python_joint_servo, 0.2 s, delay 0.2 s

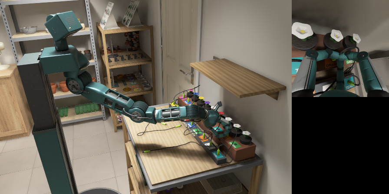R joints 31 59 44 48 -62 56, 768 -329 116, 71 -41 -57, -47 -88 6, 0, tips 0 -11 137, 1 1 137, -8 5 136. Torso joints 595. Base. Camera 115 -1185 808, 23 87 -43, 96 -28 -5
arm.servo_j([0.543, 1.021, 0.767, 0.832, -1.076, 0.982])
arm.gripper.move(0.000)
arm.move_thumb(0.000, -0.011, 0.137)
arm.move_index(0.001, 0.001, 0.137)
arm.move_middle(-0.008, 0.005, 0.136)
torso.move(0.595)
base.move(0.000, 0.000, 0.000)

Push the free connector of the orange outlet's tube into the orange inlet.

arm.servo_j([0.543, 1.029, 0.756, 0.834, -1.072, 0.978])
arm.gripper.move(0.028)
arm.move_thumb(0.000, -0.023, 0.136)
arm.move_index(0.021, 0.012, 0.137)
arm.move_middle(-0.018, 0.011, 0.136)
